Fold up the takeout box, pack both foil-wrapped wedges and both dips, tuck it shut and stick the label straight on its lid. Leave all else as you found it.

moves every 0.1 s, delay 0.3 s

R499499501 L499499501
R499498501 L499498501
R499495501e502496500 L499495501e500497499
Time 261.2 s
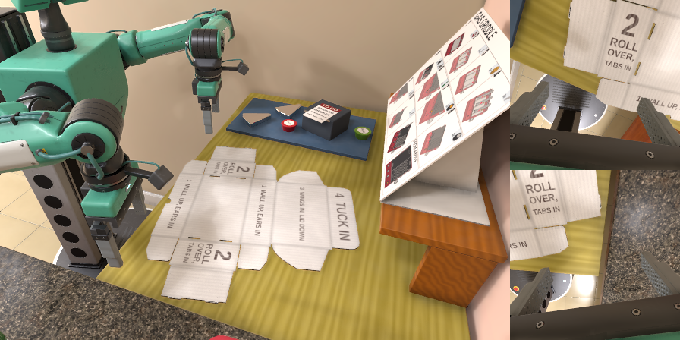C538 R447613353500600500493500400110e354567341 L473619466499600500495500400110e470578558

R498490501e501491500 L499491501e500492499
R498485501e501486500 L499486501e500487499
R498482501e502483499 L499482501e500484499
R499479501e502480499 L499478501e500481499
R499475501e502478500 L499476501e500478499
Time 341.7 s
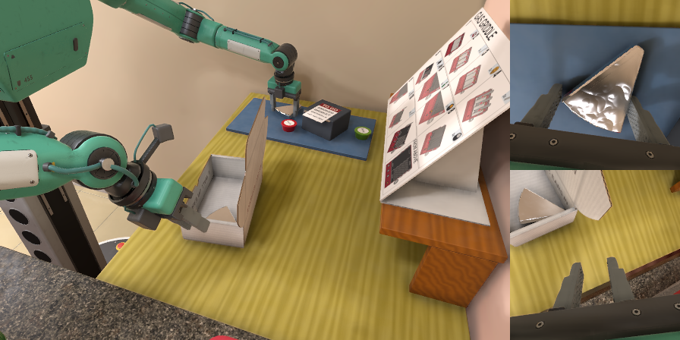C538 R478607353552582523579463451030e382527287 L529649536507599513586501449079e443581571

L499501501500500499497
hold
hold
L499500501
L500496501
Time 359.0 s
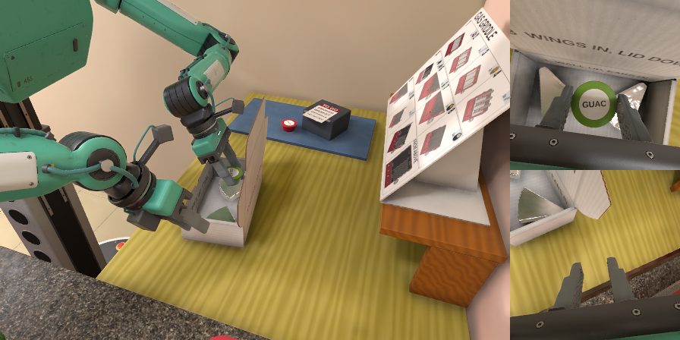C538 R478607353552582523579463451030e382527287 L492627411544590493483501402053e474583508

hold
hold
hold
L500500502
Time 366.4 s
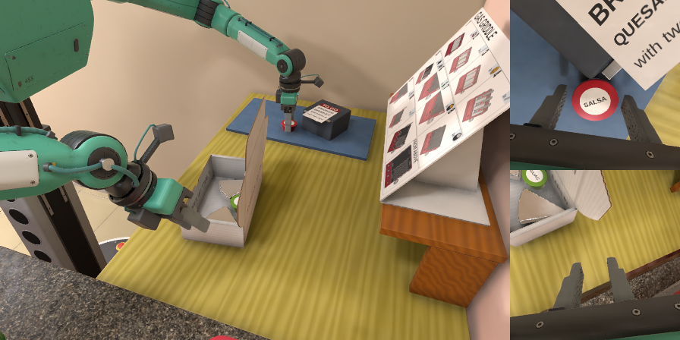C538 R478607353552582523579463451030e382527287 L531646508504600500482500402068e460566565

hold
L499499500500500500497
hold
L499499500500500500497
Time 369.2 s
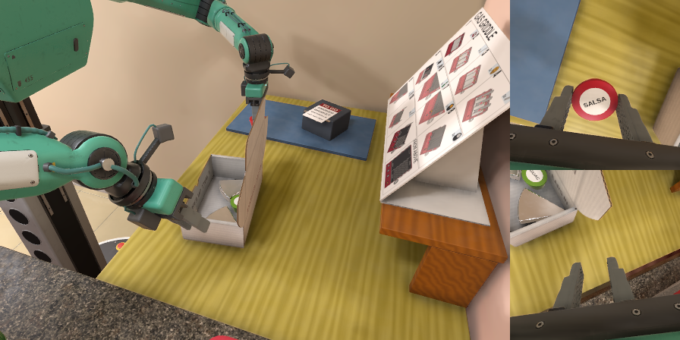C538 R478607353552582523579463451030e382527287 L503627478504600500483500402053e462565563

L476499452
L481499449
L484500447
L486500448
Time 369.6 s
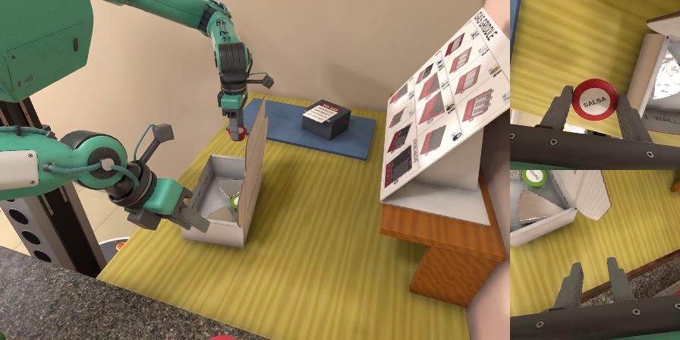C538 R478607353552582523579463451030e382527287 L489627460504600500483500402053e467572551

L486500448
L486499449
L487500452e505504450
L489503463
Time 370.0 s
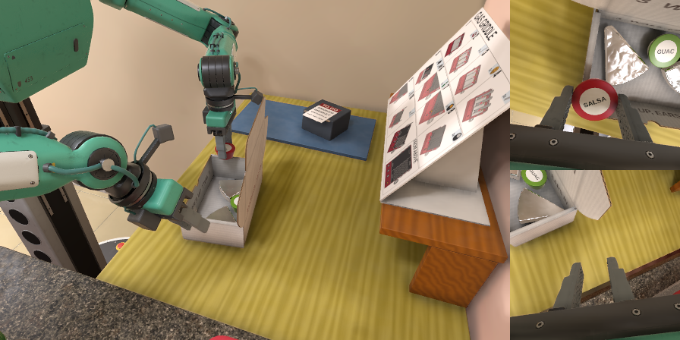C538 R478607353552582523579463451030e382527287 L482627437503600500483501402053e473578530

L493506476
L496505490
hold
hold
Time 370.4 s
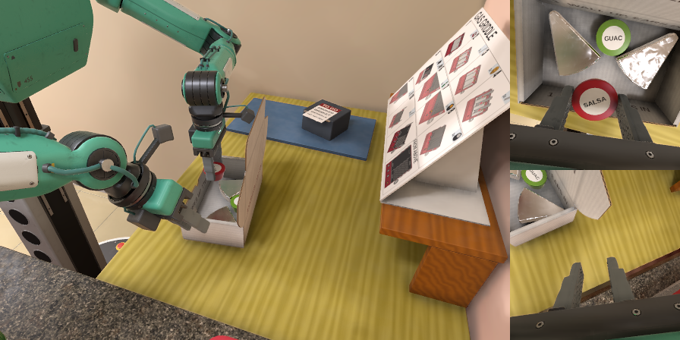C538 R478607353552582523579463451030e382527287 L477628417503600500482501402053e475580510

hold
hold
hold
hold
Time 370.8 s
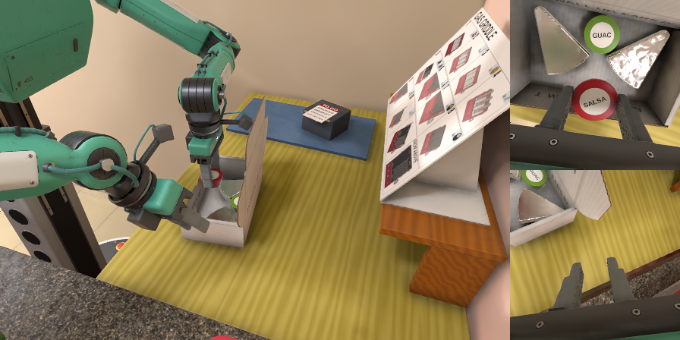C538 R478607353552582523579463451030e382527287 L477630414504600500482500402053e475581507

L500499502
hold
hold
hold
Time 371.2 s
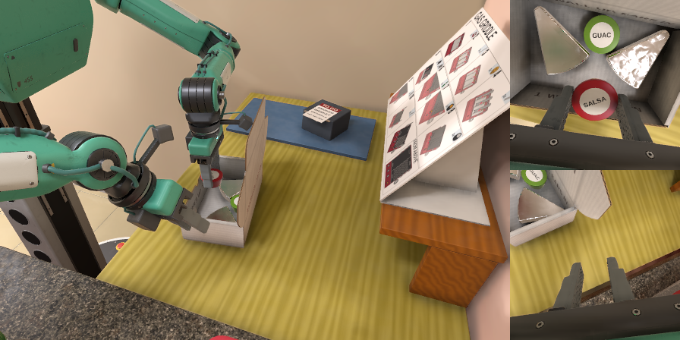C538 R478607353552582523579463451030e382527287 L477630414504600500482500402053e475581507

L500510501
L500520501
L500527501
L500528501
L499525501
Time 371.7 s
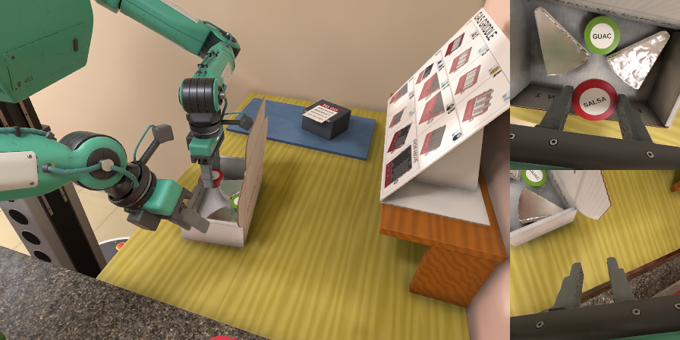C538 R478607353552582523579463451030e382527287 L477631414504600500482500402053e475582507

L499518501
L499514501
L499512501
L500507501e500500499
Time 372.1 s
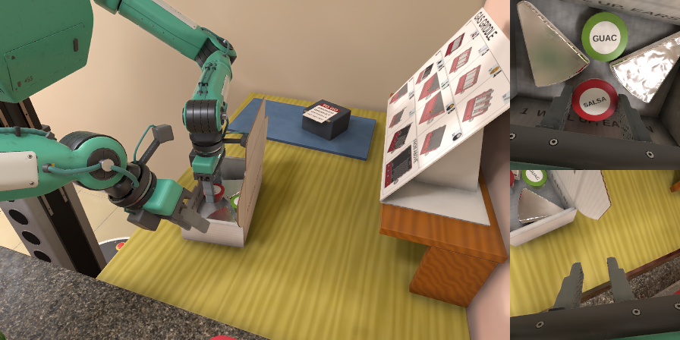C538 R478607353552582523579463451030e382527287 L477643414503600500482501402053e471586507

hold
hold
hold
L500501501500500500508
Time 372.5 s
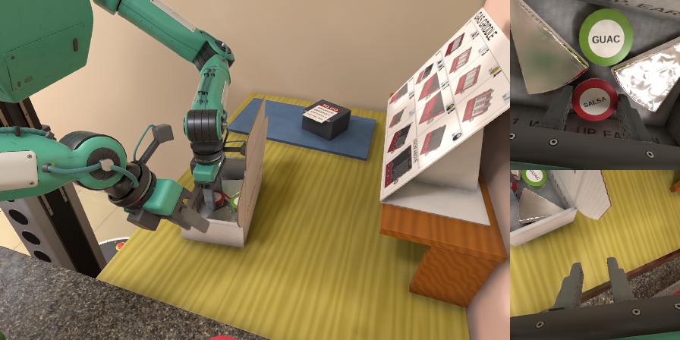C538 R478607353552582523579463451030e382527287 L477648414504600500482501402053e470588507

hold
hold
L499501501499500500500
L499493502
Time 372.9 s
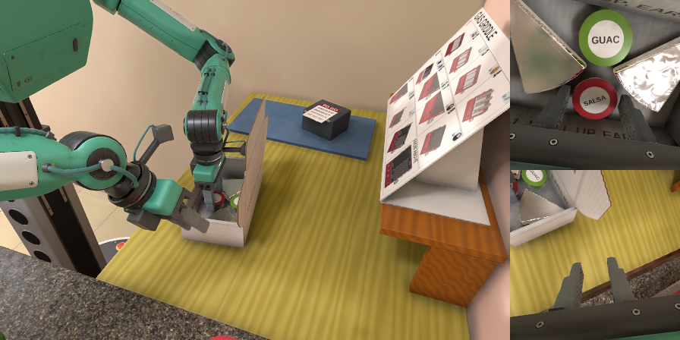C538 R478607353552582523579463451030e382527287 L477648414504600501483501402061e471588507

L499480502
L502465504499500499500
L505455509499500497500
L509452518498505494500e514476518
L512456526497513492500
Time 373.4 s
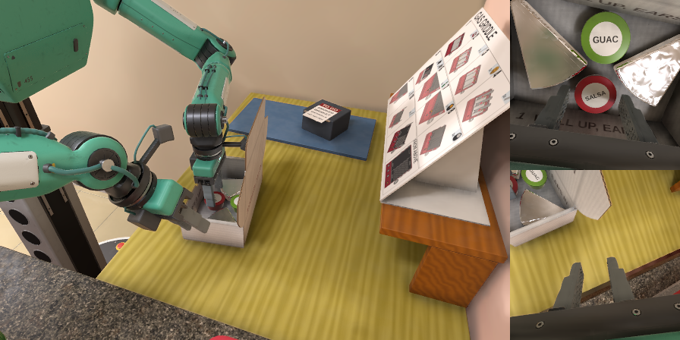C538 R478607353552582523579463451030e382527287 L477643414504600500482501402061e471587507

L515464533497521491500
L515474537497528492500
L515480538497531492500
L515483537497532492500
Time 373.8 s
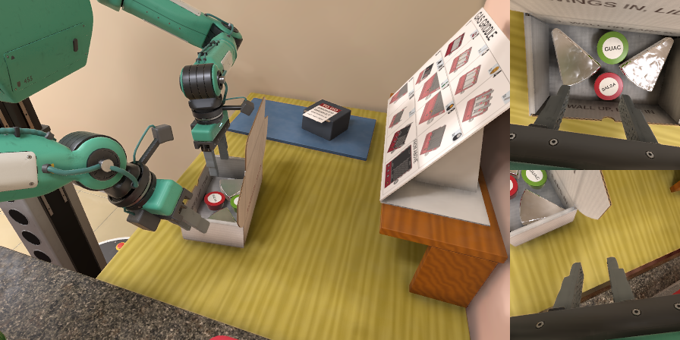C538 R478607353552582523579463451030e382527287 L482624422513599495470499404061e476578515

R500498504501500502500 L515482537497532491500
R501497510501500507500 L515482537497532491500e487473554
R503495517502499512500 L515483538497532492500e483472553
R506494522502498515500 L516484537497532492500
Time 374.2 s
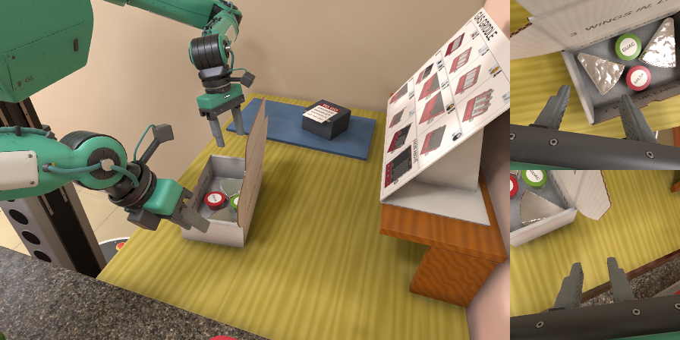C538 R478607353552582523579464451030e382527287 L489615438520596483431502427061e476568537

R511494522502495516500 L518484530497532494500
R517493518501491516500 L522486519498531498500
R523494512501486514500e543495521 L525489505500528503500
R527495507501482511500e541501522 L527492493502525507500
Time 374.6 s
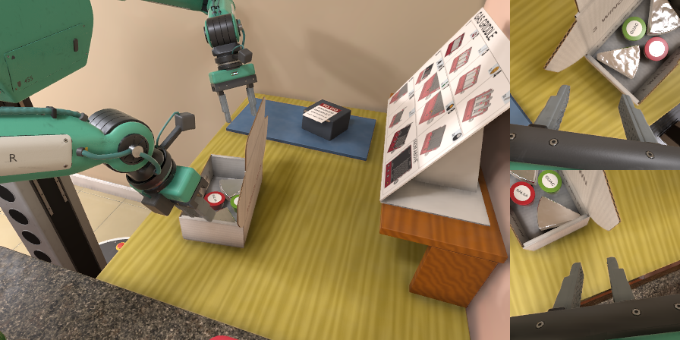C538 R480606360536589527585480452030e391524290 L495608453520593469406509466061e469556559

R526496505501482509500e536506521 L525495487503521508500
R520497504501486507500e530507519 L519496487502517506500
R511497503501491504500e519503513 L510496492501511504500
R503497502500496501500e510502507
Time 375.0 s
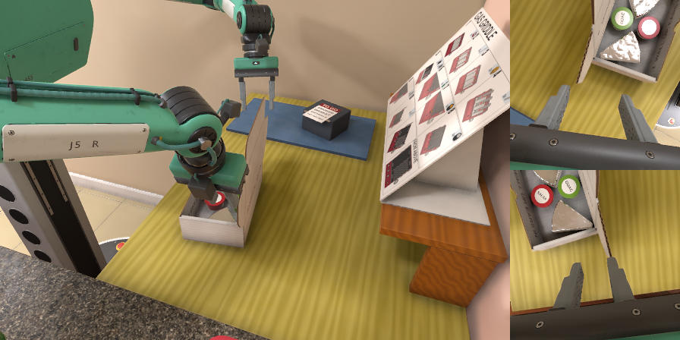C538 R490603365512594533596498471030e408522298 L506604455501593464400503504061e469551561

L499498501
hold
hold
hold
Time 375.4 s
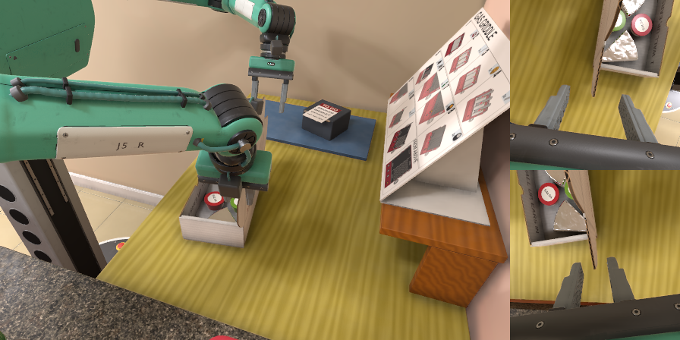C538 R495603366503594534598503483030e416523303 L511603452491594466402497517061e474551554

L499500499
R499499499 L499500499
L499500499
R499499500
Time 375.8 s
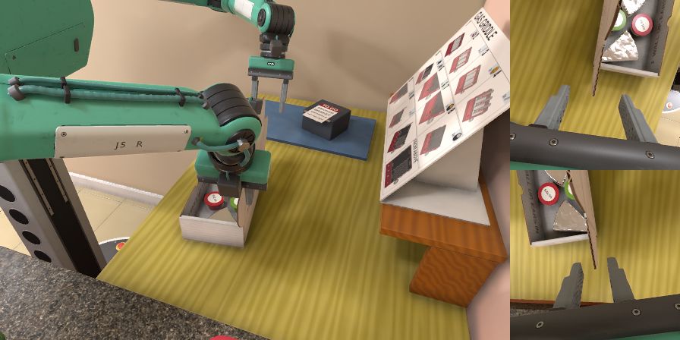C538 R495603366503594534598503482030e416523303 L511603452492594466402497517061e474551554

hold
hold
R499507503500500500497 L499507497501500500467
R499516506 L498516494
R499520507 L498520492500501500500
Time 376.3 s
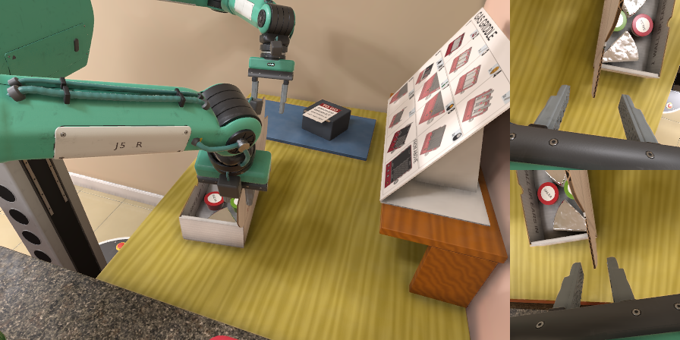C538 R495603366503594534598503482030e416523303 L511604452492594466402497517061e474551553

R500517506 L499517493
R499510504 L498510496
R498503502
hold
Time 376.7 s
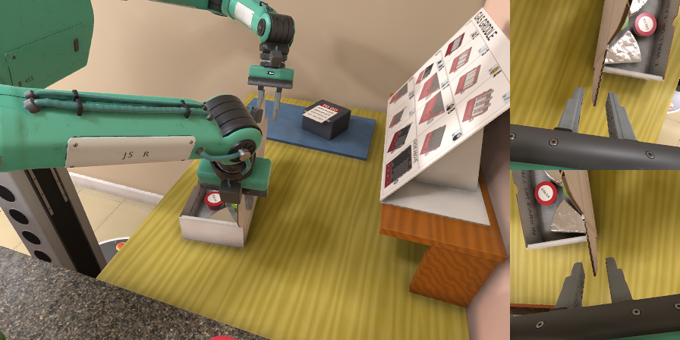C538 R495608368503594534598503482027e418526304 L511609449491594467402497518028e475554551

hold
hold
hold
hold
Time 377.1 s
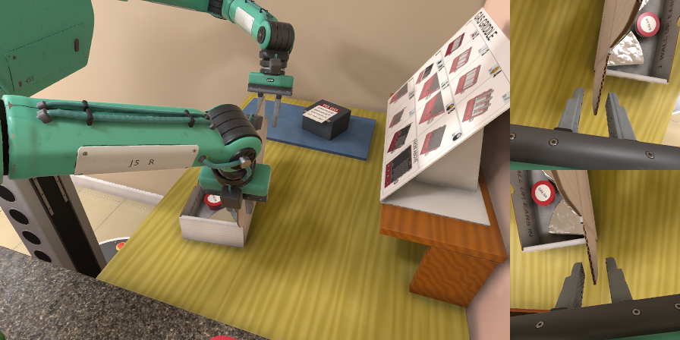C538 R495611369503594534598503482027e419528305 L510612448491594467402497518028e475555550

R499498501 L499498501
hold
hold
L498499500
hold
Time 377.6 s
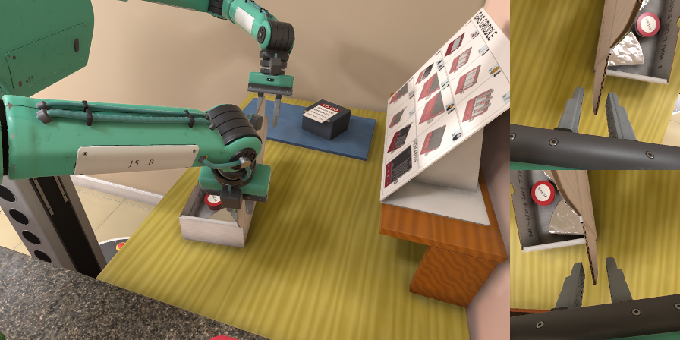C538 R495611369503594534598503482027e419528305 L511612448491594466402497518028e475555550

R498499500500500500473 L499499500500500500472
hold
R499499500
hold
hold
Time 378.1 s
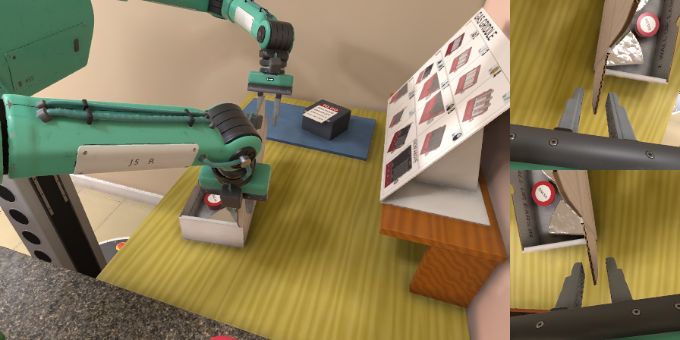C538 R495611369503594534598503482019e419528305 L511612449491594466402497518027e475555550

hold
R497499501500506500500e501496501 L497499500500494499500
R493499502500515500500 L493499501500485499500
R489499504499525499500 L488499501500476499500
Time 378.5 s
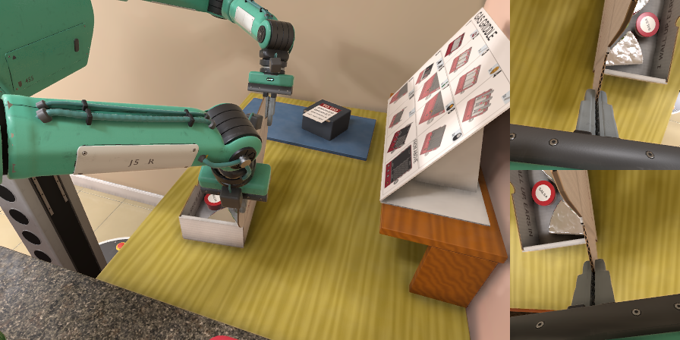C538 R495611369503594534598503482002e419528305 L511612449491594467402497518002e475555550

R486499506499532499500 L484499500500468499500e495500508
R485499508499536499500 L483499497500463499500e497501504
R485499511499538499500e499488500 L482499495500461499500
R486500513499538499500e498509498 L483500494500462499500
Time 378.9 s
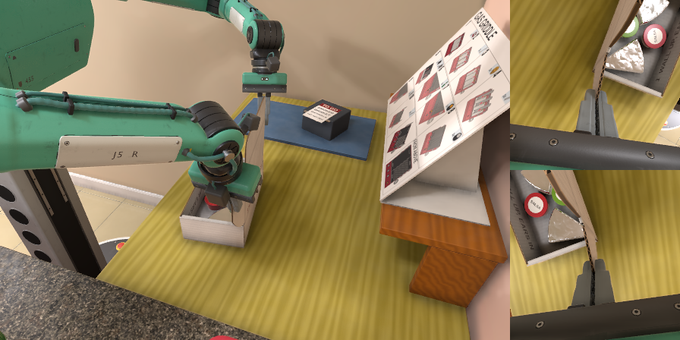C538 R493611370513594531591502458002e416525303 L508612449501594466400499493002e473555553

R487501514500538497500e500523499 L483501492499463498500
R489502515500539496500 L484502489498462496500
R491502516501538494500 L485502488497462495500
R491503517501536492500 L485504489496464494500
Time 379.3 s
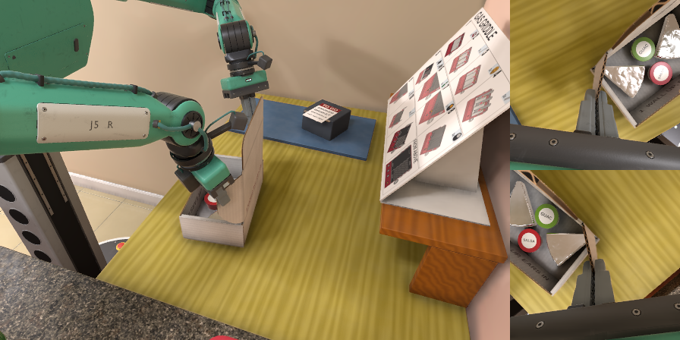C538 R487611374530594518554499416002e413521301 L501612447522594472420501440002e472557554

R491504516502533490500 L486505490494468492500
R491506514502527488500 L486506491493473490500
R490508511501519485500 L486508494493481487500e495521482
R489510508500512483500 L486510497493488485500
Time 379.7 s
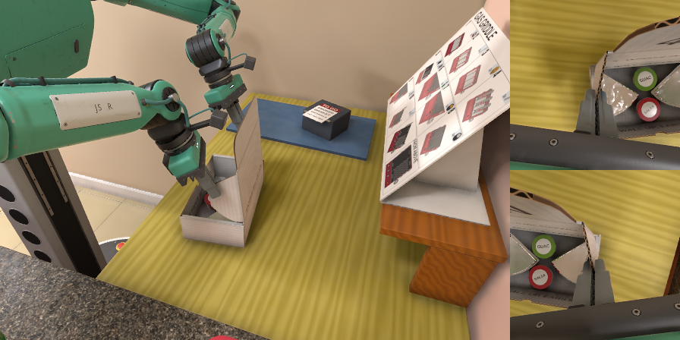C538 R483612381544590499502498400002e417529304 L495613442542590486463503407002e474566544

R488512505499505482500 L487512500495495483500
R488513503497501481500e497529504 L487514501496499481500
R488514503496500480500e497529504 L488515502496500481500
R490515503497500481500e496531506 L489515502496500481500
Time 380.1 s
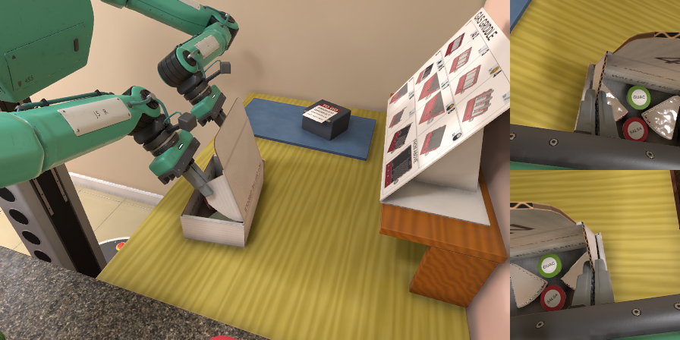C538 R479616384561578487477501403002e421541308 L490616440562578491487499401002e472575536

R491515503497500481500e496532508 L491516502496500481500
R491516502497499481500e496531509 L492516501496500481500
R493516502497499482500e496529510 L494516501497500482500
R495514502497499484500 L495515501497500484500
